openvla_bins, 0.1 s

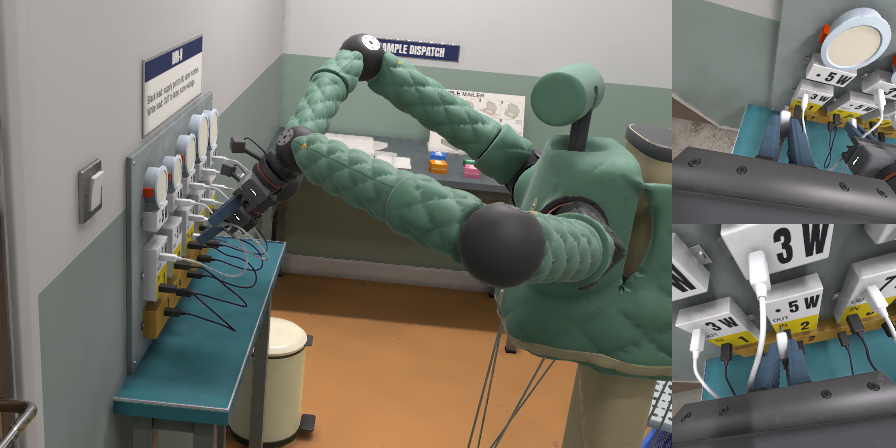R -284 28 1713, -79 56 24, 6 -32 95, 12. L -226 -11 1508, -76 60 25, 6 -32 94, 12. Base. Camera 1591, 8 -94 -33

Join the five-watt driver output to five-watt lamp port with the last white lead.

126 128 128 128 128 128 0 128 128 128 128 128 128 0 128 128 128
